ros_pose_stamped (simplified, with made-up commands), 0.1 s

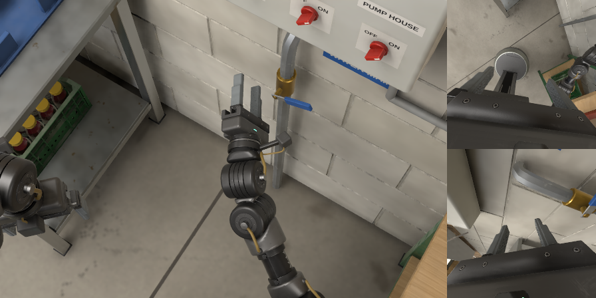R 649 -462 940, 97 -26 -1, -15 -52 -84, 55. L 380 -71 1169, 0 0 -100, 0 -100 0, 110. Camera 46 -340 2183, 36 -3 -93, -21 -98 -5
right_pose: {position: {x: 0.6488, y: -0.4617, z: 0.9396}, orientation: {x: -0.572, y: 0.421, z: -0.656, w: 0.254}}
right_gripper: {position: 0.0548}
left_pose: {position: {x: 0.3804, y: -0.0710, z: 1.1689}, orientation: {x: -1.000, y: 0.000, z: 0.000, w: 0.000}}
left_gripper: {position: 0.1100}

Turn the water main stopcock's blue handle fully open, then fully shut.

right_pose: {position: {x: 0.6288, y: -0.4874, z: 0.8876}, orientation: {x: -0.538, y: 0.478, z: -0.656, w: 0.226}}
left_pose: {position: {x: 0.3803, y: -0.0713, z: 1.1688}, orientation: {x: -1.000, y: 0.000, z: 0.000, w: 0.000}}
